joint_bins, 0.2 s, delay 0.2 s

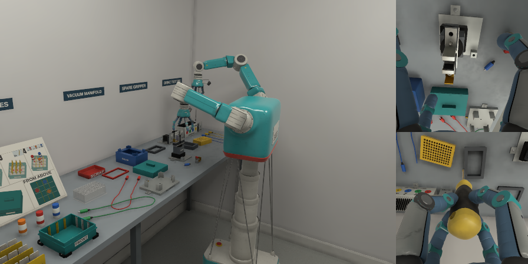R joints 142 57 -132 88 -39 78 170, 471 -257 1212, 1 -1 -100, 75 66 0, 23, tips 0 -15 123, 20 0 122, 0 21 122, -19 0 122. L joints 109 26 -92 81 -68 78 -64, 451 3 1049, 1 3 -100, -73 -68 -2, 105, tips 0 59 123, 92 0 112, 0 -60 123, -97 0 108. Torso joints 478. Base. Camera -329 1670 1549, 36 -89 -27, -92 -39 4

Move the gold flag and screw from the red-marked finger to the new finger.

128 128 128 128 128 128 128 15 128 128 128 128 128 128 129 128 128 128 128 128 133 130 123 157 125 116 182 160 128 124 128 128 128 128 128 135 128 128 128 128 128 128 128 128
